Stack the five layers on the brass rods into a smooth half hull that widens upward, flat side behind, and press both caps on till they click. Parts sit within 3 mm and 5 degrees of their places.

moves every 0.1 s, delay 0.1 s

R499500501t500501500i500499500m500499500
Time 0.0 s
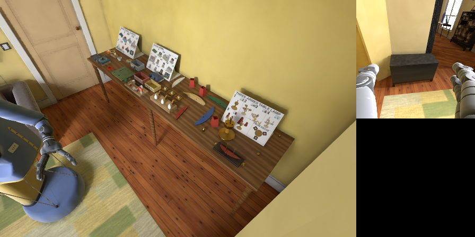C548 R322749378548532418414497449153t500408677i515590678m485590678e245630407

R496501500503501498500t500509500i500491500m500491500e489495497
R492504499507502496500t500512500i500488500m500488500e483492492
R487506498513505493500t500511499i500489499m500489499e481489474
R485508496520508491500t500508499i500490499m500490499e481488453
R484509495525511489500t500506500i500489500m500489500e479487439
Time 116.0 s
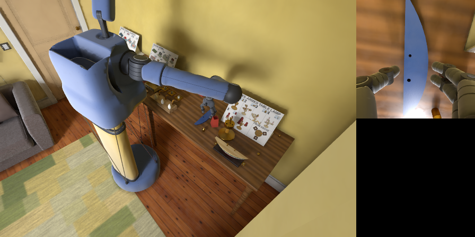C548 R563814551502600498575497434069t500454676i515544678m485545678e563672458

R498511499
R498507499
hold
hold
Rt500504500i500496500m500496500
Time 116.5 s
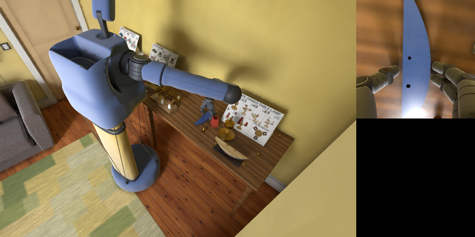C548 R562818550502600498575497434069t500454676i515544678m485545678e563673458

Rt500505500i500495500m500495500
Rm500495500
Rt500505500i500495500m500495500
Rt500505500i500495500m500500499
Ri500495500m500501500
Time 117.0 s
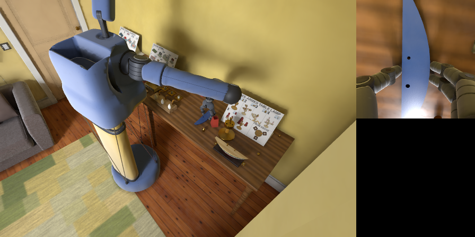C548 R562818550502600498575497434057t500460676i515538678m485541678e563673458

Rt500502500i500498500m500497500
Rt500508499i500494499m500492500
Rt500514497i500489498m500488498
Rt500516496i500488497m500488497
Rt500517496i500487497m500487497
R498498500
R498496500
R498493500e502501508
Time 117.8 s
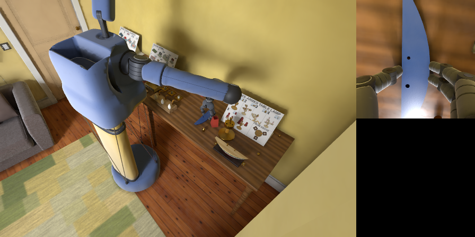C548 R563817550502600498575497434054t500461676i515537678m485538678e563673458

R498491500e502500506
R498487500e502498506
R497485500
R498485501
R497488501
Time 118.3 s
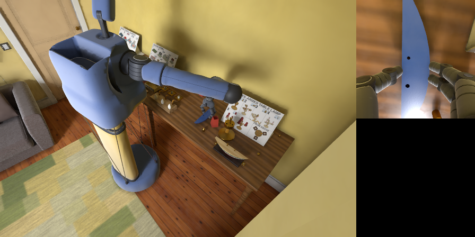C548 R562811550503600498575497434054t500461676i515537678m485538678e563670456

R498493500
hold
hold
hold
R497491500500503500500
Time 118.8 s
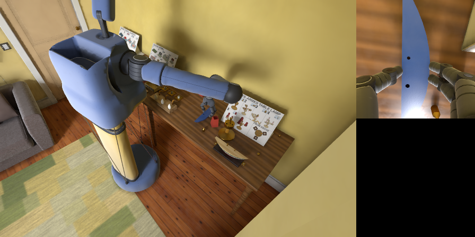C548 R563809550502600498575497434054t500461676i515537678m485538678e563670456

R497479500500507500500
R496466498500511500500
R494458495500514501500
R489455486500516501500
R484456477499518501500
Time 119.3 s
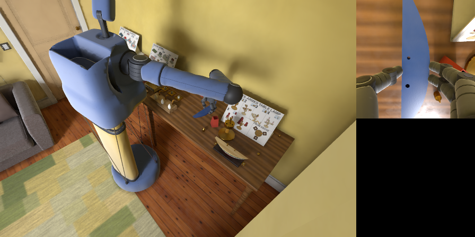C548 R561792547502600499560498420054t500461676i515537678m485538678e560665447

R477466467499518500500
R472478460499518500500
R470489455499518501500
R470496453499518501500
R470500453499518501500
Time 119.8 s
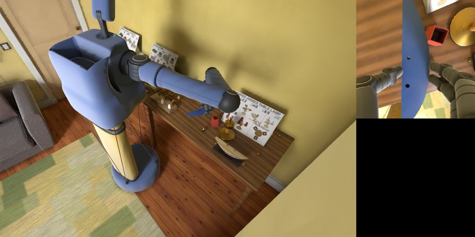C548 R548781527502600498531498405054t500461676i515537678m485538678e549662425

R472500452500518501500e470496458
R477500450500518501500
R482500447499518501500
R490500447499518501500
R499500447500518500500e459498458
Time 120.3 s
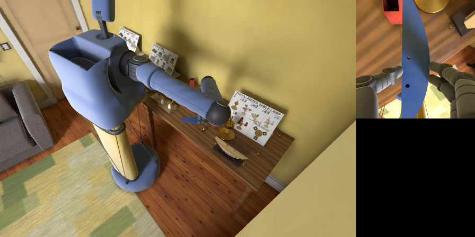C548 R539781500500600498499498400054t500461676i515537678m485538678e530657400

R508499448500518500500e458501462
R516499450500518500500e463500469
R524500452499518501500e475497481
R529500456499518501500e484498489
R533499460499518500500e491500494
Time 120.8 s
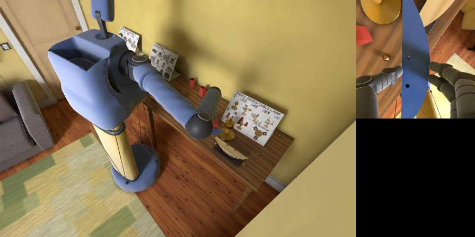C548 R549782474499600498467498406054t500461676i515537678m485538678e508655382

R535498461499517499500e496502498
R537498462499518499500e501502500
R536500462499518500500e507504504
R534501464499517500500e511503505
R529505468499515499500e515506509
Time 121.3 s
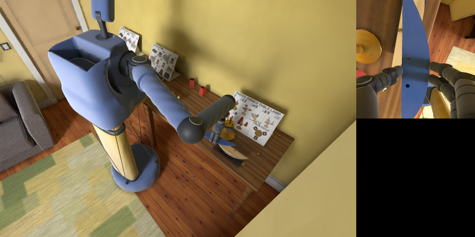C548 R569781454497600498439497421054t500461676i515537678m485538678e500655377

R519510479499512499500e519505510
R508515490499508499500
R502510498500504499500
hold
hold
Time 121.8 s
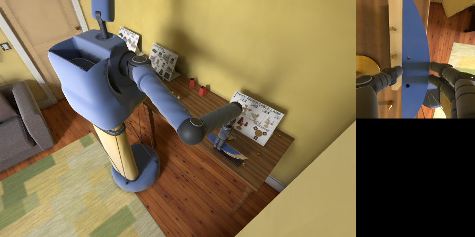C548 R575786448498600498429497429054t500461676i515537678m485538678e501656378

hold
hold
hold
R506501498
R515501496
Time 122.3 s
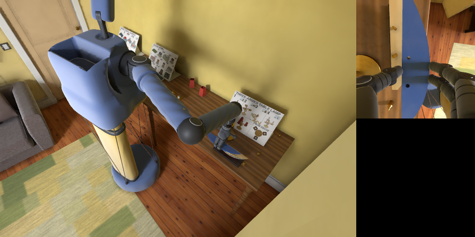C548 R576786448498600498429497429054t500461676i515537678m485538678e501656378

R525502495
R529502494e536506523
R527502495e535508523
R520501496e531508520
R512500498
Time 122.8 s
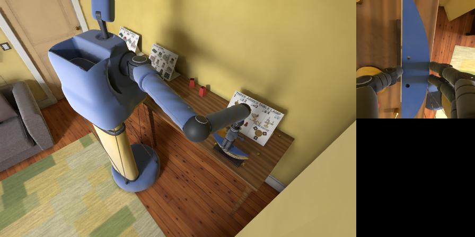C548 R590787445498600498429497429054t500461676i515537678m485538678e508657382

R506500498
R501500500
hold
hold
R498500500
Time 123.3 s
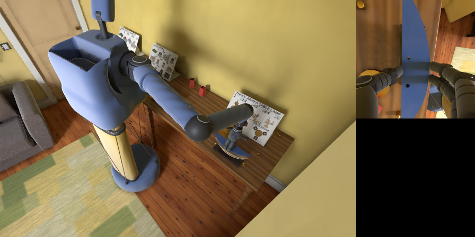C548 R592787444498600498429497429054t500461676i515537678m485538678e509657383

hold
R497501500
R497502500
R497502500
R498503500
R498504501
R498504501
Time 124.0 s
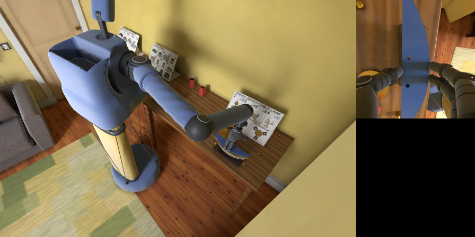C548 R592789444498600498429497429054t500461676i515537678m485538678e510657383

R497504501
R497504501
hold
hold
hold
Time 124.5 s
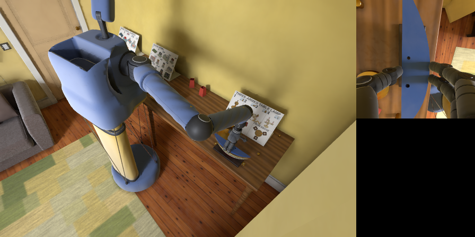C548 R592790444498600498429497429054t500461676i515537678m485538678e510657383

R498507500t500514497i500490499m500490499
R498514500t500511498i500492499m500492499
R498515500t500510498i500493499m500493499
R497511501t500508498i500494499m500494499
Rt500507499
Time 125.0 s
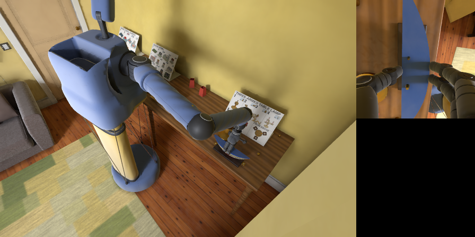C548 R592795444498600498429497429054t500461676i515537678m485539678e512657385

R497503500i500494499m500495499
Rm500494499
hold
Rt500506499i500496499m500496499
R497502500t500502500i500498500m500499500
Rt500499500i500501500m500501500
Rt500498500i500502500m500502500
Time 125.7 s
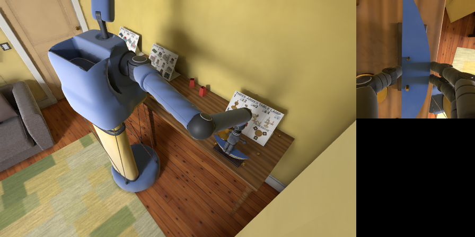C548 R592796444499600498429497429056t500461677i515538678m485539678e512657385

Rt500497500i500503500m500503500
Rt500496500i500504500m500504500
Rt500495500i500506500m500504500
R497500501
Ri500503500
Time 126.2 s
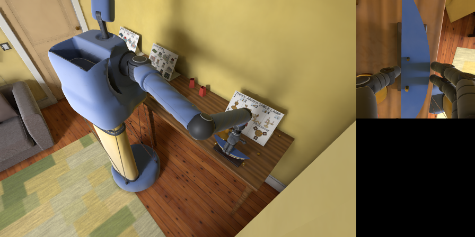C548 R592796444498600498429497429066t500455677i515543678m485544678e512657385

hold
R497499500
R497489500e517507512
R497478500500501498500
R493472500497502490500
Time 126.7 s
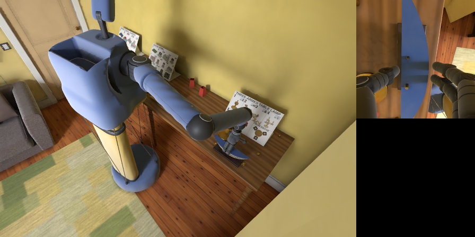C548 R592791444500600498429498430069t500454677i515545678m485544678e509657383

R487472498493504481500
R483473496490505474500e480498488
R483476496490505470500e479502487
R484479497491505468500e481502489
R485480498492505468500e485501492
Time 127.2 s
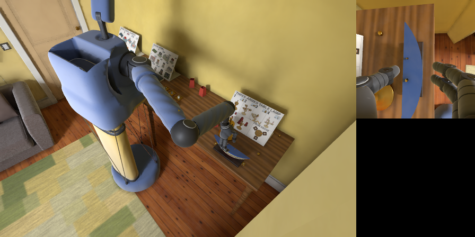C548 R587777442542589482428521434069t500454677i515545678m485545678e491654372

R486485497493504472500e488508494
R488485497494503476500e489510494
R489487496495503480500e485516493
R491488496497502484500e488512495
R491492497498502489500e499501499
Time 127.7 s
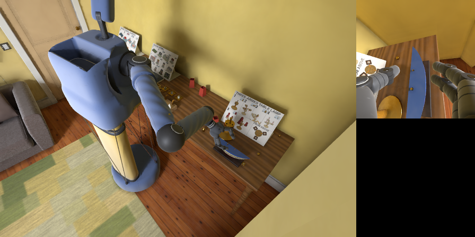C548 R583769440572564471437542435069t500454677i515545678m485545678e477656366

R492494497498501492500e512491504
R495495498e518489507
Re519499507
Re515507505
R498501499
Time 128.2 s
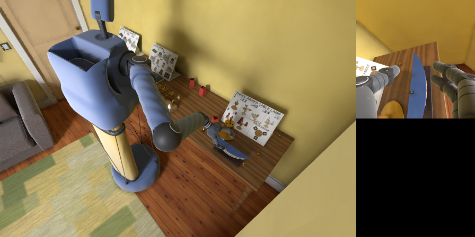C548 R581767439575558469439545435069t500454677i515545678m485545678e476651366

hold
R497501499500500499500
B499498501
B498495504
B497490506
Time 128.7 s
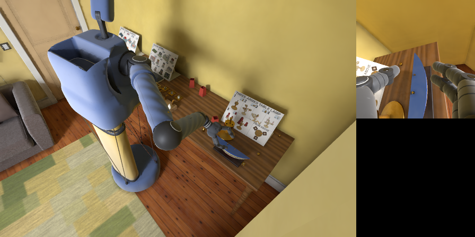C548 R582766440576558470439545435069t500454677i515545678m485545678e478650366

B496486508
B495481510
B493478513
B492474515
B491471517
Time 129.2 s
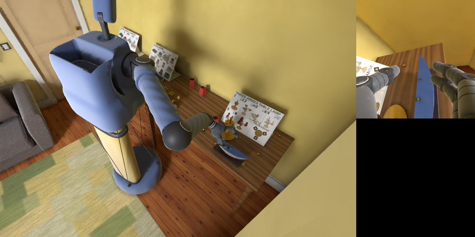C548 R592767440577558473442545432069t500454677i515545678m485545678e490650362

B490468519
R497502499 B489466521
B488463522
B487461523
B487460524
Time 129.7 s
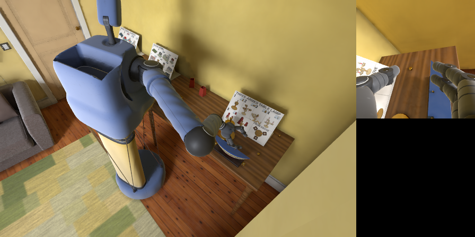C548 R609767442579558479447545428069t500454677i515545678m485545678e514650357

B487459525
B487458525
B487457525
B487458525
R498501499 B487459525
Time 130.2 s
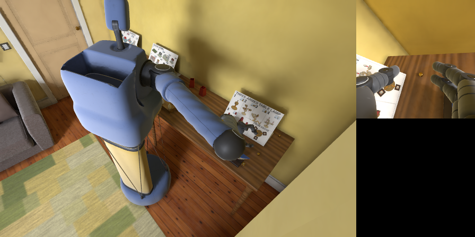C548 R629767446580558486454545424069t500454677i515545678m485545678e542650353

B487460525
B488461524
B489463522
B489466520
B490468519
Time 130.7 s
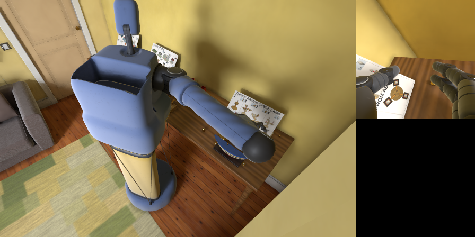C548 R647767451581558492460545420069t500454677i515545678m485545678e568650351

B491471518
B492475515
B493479513
R497501499500499499500 B494482511
B495486509
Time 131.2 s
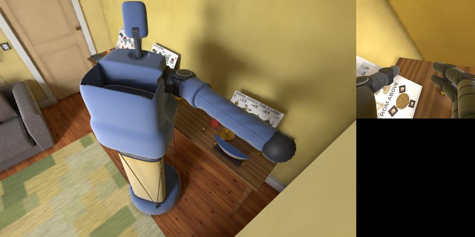C548 R658767456582558497465545418069t500454677i515545678m485545678e585650352

B496490506
B498495504
hold
hold
hold
